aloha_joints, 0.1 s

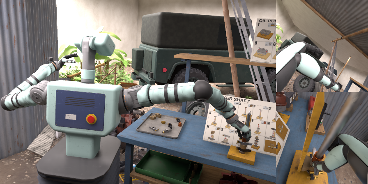R joints 95 126 -124 87 -138 73 -63, 202 -798 110, 27 -28 -92, -72 -70 0, 12, tips 13 21 104, 13 54 106, 5 38 52. L joints 24 65 12 119 108 -19 62, 482 253 430, 22 -97 15, -89 -26 -37, 81, tips 13 10 103, 18 -89 104, 3 -89 105. Torso joints 240. Base. Camera -983 -384 633, 96 13 -26, 15 -99 5
[0.416, 1.131, 0.203, 2.081, 1.890, -0.333, 1.087, 1.00, 0.013, 0.010, 0.103, 0.018, -0.089, 0.104, 0.003, -0.089, 0.105, 1.657, 2.199, -2.165, 1.521, -2.406, 1.268, -1.097, 0.15, 0.013, 0.021, 0.104, 0.013, 0.054, 0.106, 0.005, 0.038, 0.052, 0.240, 0.000, 0.000, 0.000]

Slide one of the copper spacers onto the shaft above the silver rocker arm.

[0.416, 1.131, 0.204, 2.081, 1.890, -0.334, 1.087, 1.00, 0.013, 0.010, 0.103, 0.018, -0.089, 0.104, 0.003, -0.089, 0.105, 1.657, 2.199, -2.164, 1.521, -2.407, 1.269, -1.099, 0.19, 0.013, 0.018, 0.104, 0.013, 0.056, 0.105, 0.005, 0.038, 0.052, 0.240, 0.000, 0.000, 0.000]
